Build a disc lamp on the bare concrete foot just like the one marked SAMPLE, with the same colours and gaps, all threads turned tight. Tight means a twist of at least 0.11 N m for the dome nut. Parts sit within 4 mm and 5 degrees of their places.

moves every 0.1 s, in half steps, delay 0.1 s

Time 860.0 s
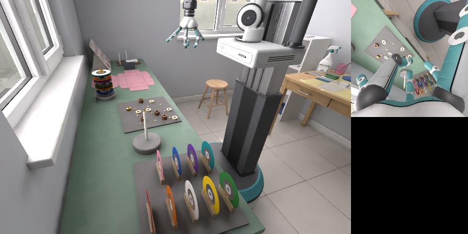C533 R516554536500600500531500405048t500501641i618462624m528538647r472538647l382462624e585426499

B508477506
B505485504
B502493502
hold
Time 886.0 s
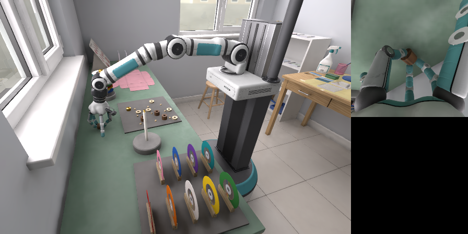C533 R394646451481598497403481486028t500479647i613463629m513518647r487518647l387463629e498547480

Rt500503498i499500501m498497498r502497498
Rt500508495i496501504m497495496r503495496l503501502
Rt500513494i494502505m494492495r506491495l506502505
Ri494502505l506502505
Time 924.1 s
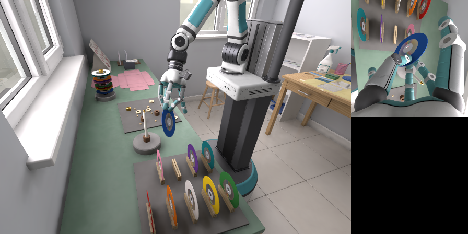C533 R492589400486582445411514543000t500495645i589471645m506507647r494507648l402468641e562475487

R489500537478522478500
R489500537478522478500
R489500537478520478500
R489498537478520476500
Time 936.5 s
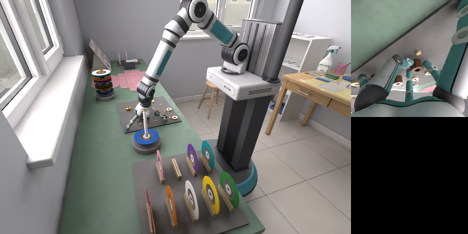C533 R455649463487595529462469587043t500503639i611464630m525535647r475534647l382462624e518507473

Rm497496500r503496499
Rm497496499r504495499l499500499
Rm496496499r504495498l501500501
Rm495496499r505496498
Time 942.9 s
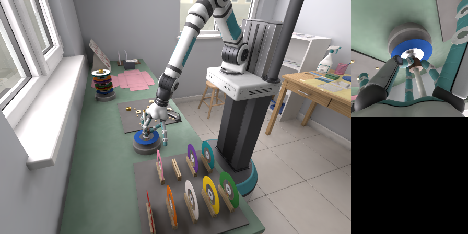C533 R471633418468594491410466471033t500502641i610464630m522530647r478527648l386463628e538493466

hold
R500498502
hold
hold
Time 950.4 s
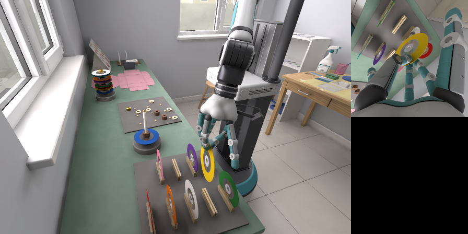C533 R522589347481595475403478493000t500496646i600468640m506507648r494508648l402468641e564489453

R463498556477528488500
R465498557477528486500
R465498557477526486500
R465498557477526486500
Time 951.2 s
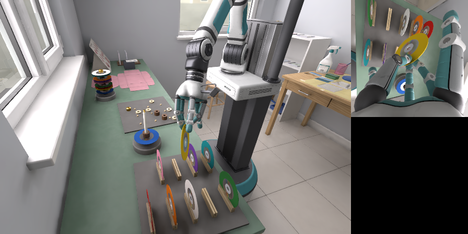C533 R507589370485585450407505536000t500496646i597469642m506507648r494508648l404468642e562479474

R469498559478524478500
R471500559478524478500
R473500559478522478500
R473500561478520478500
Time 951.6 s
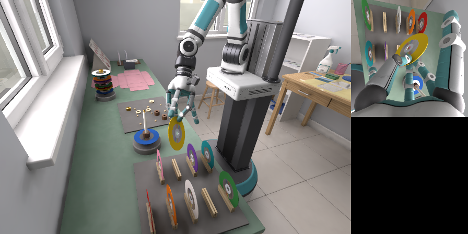C533 R500589382488578439417526549000t500496646i597469642m506507648r494508648l404468642e561476481

R473498561478520476500
R473498561478520476500
R475498560480520474500
R477500560480520474500
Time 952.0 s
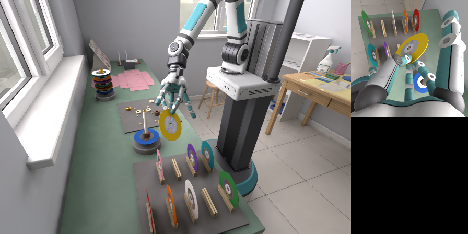C533 R494589395491569428431548555000t500496646i597469642m506507648r494508648l404468642e558476486

R477500560479518472500
R477500562479516472500
R477500562481516472500
R479502562481514470500
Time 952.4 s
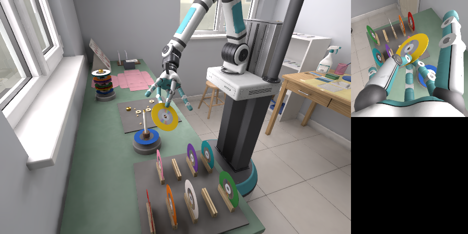C533 R489589407493559419451568554000t500495646i597469642m506507648r494508648l404468642e554476490

R481502562481514470500
R482502564481512470500
R484502564481512470500
R485502558484510473500
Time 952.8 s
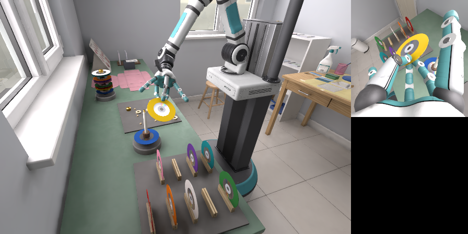C533 R485589420497548412474584547000t500495646i597469642m506507648r494508648l404468642e547478494

R486502549486508475500
R490502541488506479500
R493502533490504483500
R496500524493504489500
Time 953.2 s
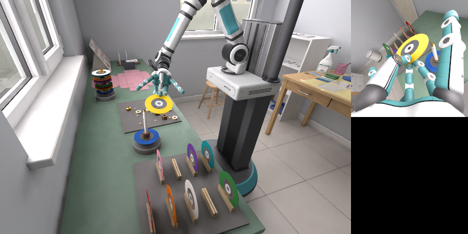C533 R481590431499539408493592539000t500495646i597469642m506507648r494508648l404468642e540481498

R495498516495502492500
hold
R500500504
hold
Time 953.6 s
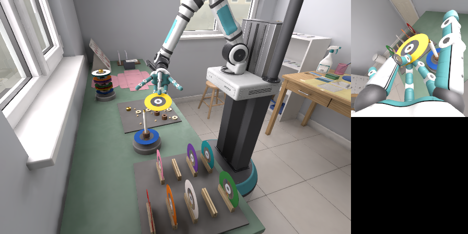C533 R480590434500535406500594535000t500495646i597469642m506507648r494508648l403468642e537483500

R502498502
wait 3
R502498500
hold
hold
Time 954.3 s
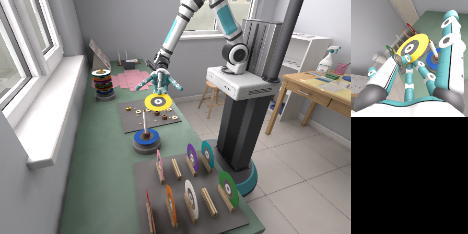C533 R480590434500535407500593535000t500495646i597469642m506507648r494508648l403468642e537483500

Rt499512493r509490492
hold
hold
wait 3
R475504494498498498500
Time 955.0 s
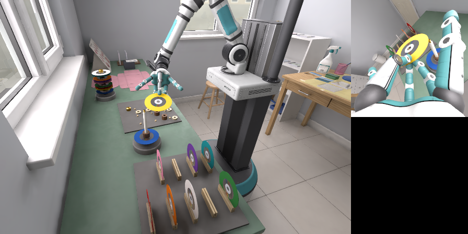C533 R480590434500535407500593535000t500496646i597469642m506507648r494508648l403468642e537483500

R447510487498496496500
R430518484500494496500
R432520484500494498500
R455524488
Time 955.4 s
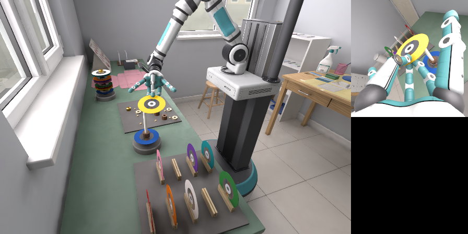C533 R471592431504535406501594535000t500496646i597469642m506507648r494508648l403468642e529488498

R477528494
R494528499
R500528502
R502534502
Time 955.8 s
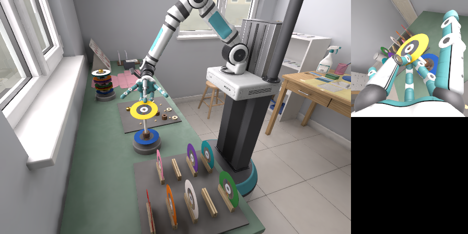C533 R464598430505535406500594535000t500496646i597469642m506507648r494508648l403468642e522495497

R500542502
R500562502
R502580500500500498500
R502588500
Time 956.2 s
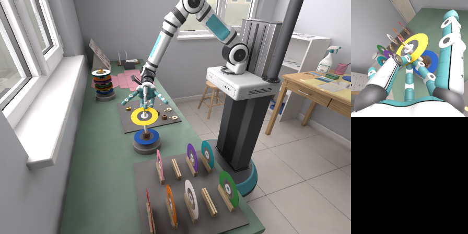C533 R464608430505535406500594535000t500496646i597469642m506507648r494508648l403468642e516501496

R502582502
R502562502
R502540500
R502518500
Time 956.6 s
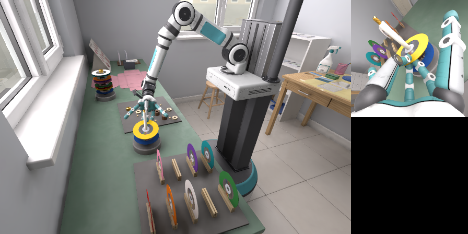C533 R464626430506534406501594534000t500496646i597469642m506507648r494508648l403468642e507513495

Rt499512492m490488490r508490492
hold
hold
Rt500506497m495493496r504495497l499500499
Rt500500501m500499500r500499500l499500500
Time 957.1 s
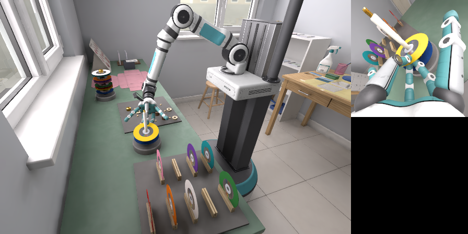C533 R464628430505535406501594535000t500496646i597469642m506508648r494508647l403468642e506515495

Rt500499500m501500500r499500500
Rm500500499r500500499l499499499
R501494512t500499499m500500499r500500499
R501488532t500498499i501500499m500500499r500501499l499500500
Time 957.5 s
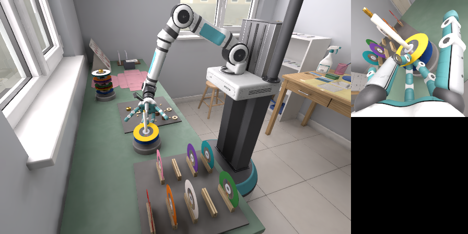C533 R464628430505535406501594535004t500494646i596469642m507509648r493510648l403468642e506515495

R501476556502500502500t500494499i502499499m502503499r498503499
R501468574506500503500t500490500i509497494m503505499r497505499l492498494
R501478580517498507500t500488501i510497493m505507500r495507500l490497493
R499496580527498512500t500489501i510497492m506508500r494508500l491497493
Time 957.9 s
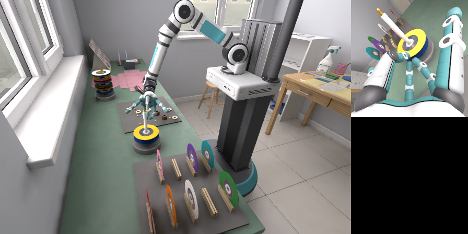C533 R464623442504538408500592538014t500486646i602467639m509512647r490513647l401468640e508510501

R499508574535498513500t500489501i507497493m507509500r494509500l495499496
R498510570537496513500t500489500i506498494m507509500r493510500l493498494
R498512568537496513500t500489500i504499496m507510500r493510500l493498494
R498514566537496513500t500491500
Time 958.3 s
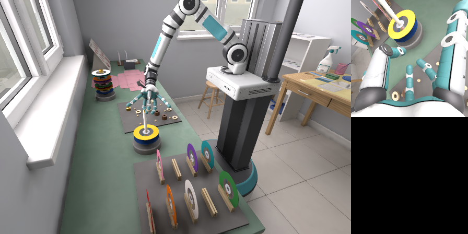C533 R464626458502560420490580559040t500472647i608465634m516522647r483523647l391465633e515502507

R500514566539494511500
R498512566539494511500r499501500
R498512566539494511500
R500514566539494511500
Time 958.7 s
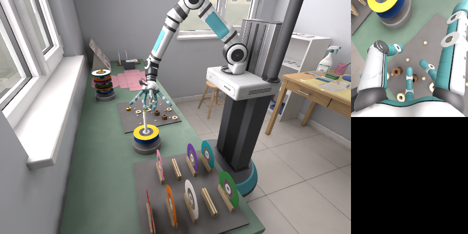C533 R463630473499579439482560578054t500465647i608465634m520528647r479528647l387464630e520496509

R500514566539492511500
R500514566539492509500
R500514566539492507500
R498516566539492507500
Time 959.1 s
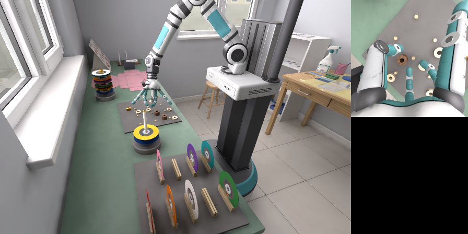C533 R463633488495593463474534590054t500465647i608465634m520528647r479528647l387464630e524492509

R498516564539492507500
R498516564539492505500
R498516564539492505500
R500518564539492505500
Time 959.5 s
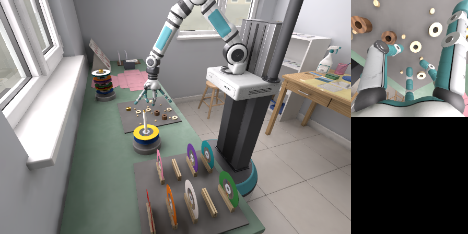C533 R462637503493599489467508594054t500465647i608465634m520528647r479528647l387464630e525491508

R499518558537494505500
R499516550532494503500
R500512542526494502500
R501510534522496502500
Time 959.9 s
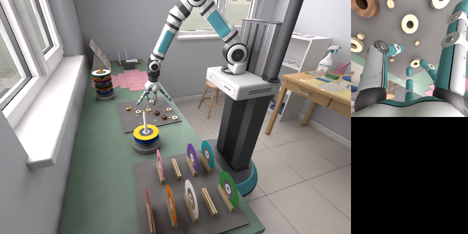C533 R461641516490599513463484591054t500465647i608465634m520528647r479528647l387464630e523493507

R500508524516498501500
R501504516510498499500
R501502510506498499500
R502500504
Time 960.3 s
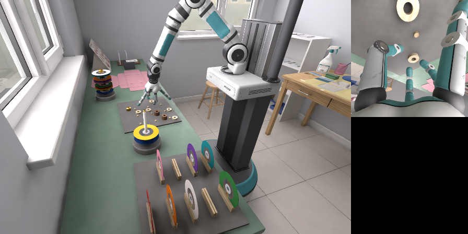C533 R461642521490597523461475589054t500465647i608465634m520528647r479528647l387464630e521494506

hold
hold
Rt500511500i505498496m505507500r495508500l496498495
Rt500510502
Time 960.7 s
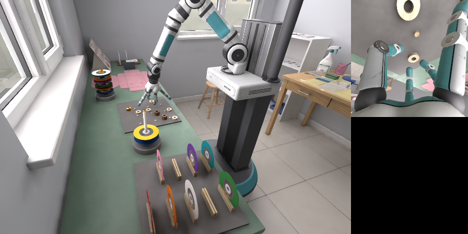C533 R461642521490597523461475588054t500465647i608465634m520528647r479528647l387464629e521495506

Rt500511501m505507500r495508500l496499495
Rt500511500i504498495m504505500r496505500
Rt500513498
Rt500515496i501500498
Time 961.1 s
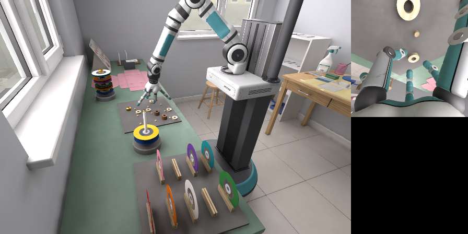C533 R461642521490597523461475588058t500481648i613463629m526536647r473537647l387463629e521495506

Rt500516494i498501501
Rt500515494
hold
hold
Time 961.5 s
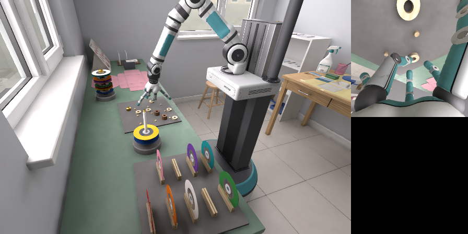C533 R461642521490597523461475588047t500500641i610464630m527537647r472538647l387463629e521495506

Rt500501499
hold
R502500500t500499501i501500499l498499498
R502514502t500499501
R502530502
R502534502
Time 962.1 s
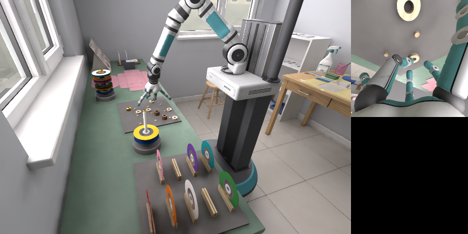C533 R461644521490597523460475588048t500502641i609465631m527538647r472538647l386463628e520495506

R502528500l499499499
R502514500l499500499
Rl499500498
Rt500498501
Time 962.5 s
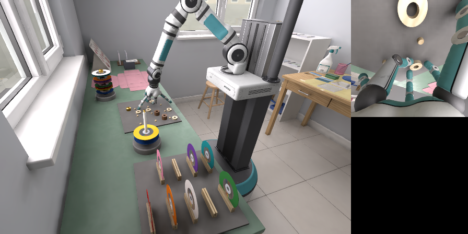C533 R461650521490597523460475588048t500502640i609465631m527538647r472538647l385462627e517499506

Rt500496502
Rt500499501m498498500r501498500l498499498
Rr501498501l498499498
hold
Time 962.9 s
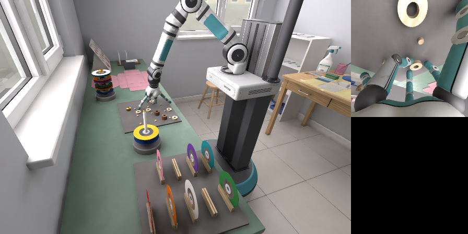C533 R461650521490597523461475588047t500501640i609465631m527537647r472538647l387463629e517499506

R502500502t500500501m498498500r502498500
Rm499498500r502497500l499500499
Rm499498500r502497500l499500499
Rt500499500m499498500r502497500l499500499
Rt500498500m498498500r502497500l499500498
Rm498498500r502497500
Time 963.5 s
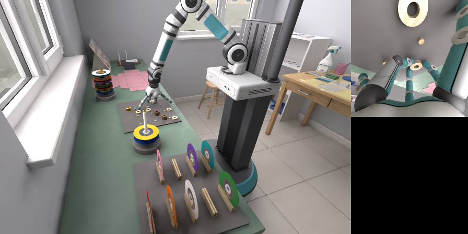C533 R461650521490597523461475588041t500503640i609465631m524533647r476533647l385463627e517499506

Rt500498500m498498500r502497500
Rm498497500r503497499l501500501
Rr503496499l501500501
Rt500501500m498497500r503497499
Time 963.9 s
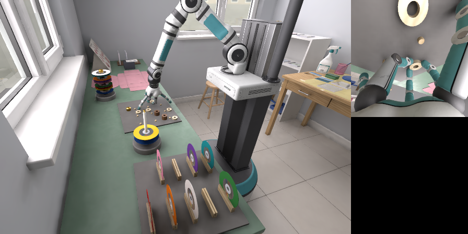C533 R461650521490597523461474588036t500501640i609465631m523531647r477531647l386463628e517499506

Rr503497499
R502506500t500502500r504497499
R502510500m498497499r505498499
R502510500m498498500
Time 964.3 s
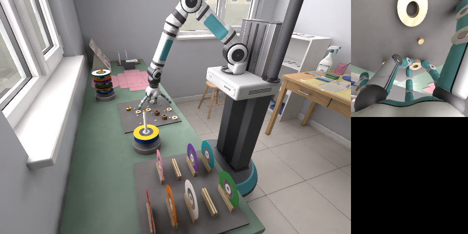C533 R461650521489597524461474588036t500502640i609465631m522530647r477529647l387463629e517499506

Rr503499500
R502506502
R502500502
R502496502m499498500
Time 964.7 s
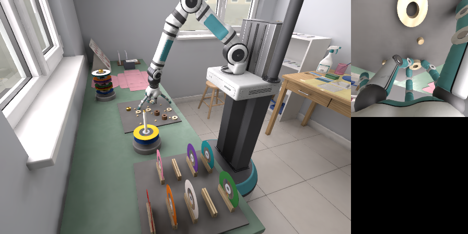C533 R461650521489596524461474588036t500503640i609465631m522530647r477529647l387463629e516499506

R502488500m499499500
R504462498
R503436492
R503422470500496500500
